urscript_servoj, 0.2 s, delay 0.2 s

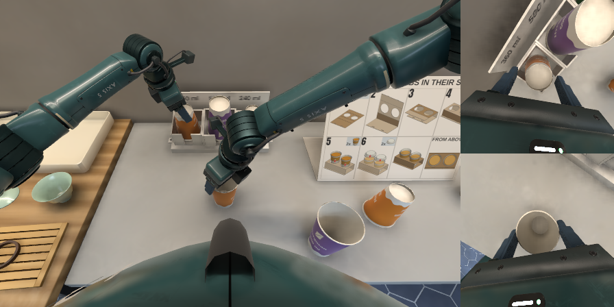R joints 107 10 -128 107 -99 41 56, 417 20 103, 20 22 -95, 70 -71 -1, 77. L joints 68 26 -61 73 -119 78 -27, 632 141 163, 35 -18 -92, -87 -43 -24, 76. Torso joints 387. Base. Head 0 49. Camera 108 0 553, 66 0 -75, 0 -100 0
servoj([1.8670, 0.1714, -2.2288, 1.8643, -1.7298, 0.7118, 0.9773]) # right
rq_move(76) # right
servoj([1.1829, 0.4624, -1.0574, 1.2769, -2.0843, 1.3693, -0.4697]) # left
rq_move(79) # left
set_torso([0.387])
set_base([0.000, 0.000, 0.0000])
set_head([-0.0007, 0.8487])

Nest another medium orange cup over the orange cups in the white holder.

servoj([1.8948, 0.2567, -2.1773, 1.8876, -1.6033, 0.7165, 0.8960]) # right
rq_move(86) # right
servoj([1.1892, 0.4938, -0.9759, 1.3682, -1.9824, 1.4676, -0.3648]) # left
rq_move(88) # left
set_head([-0.0019, 0.8482])
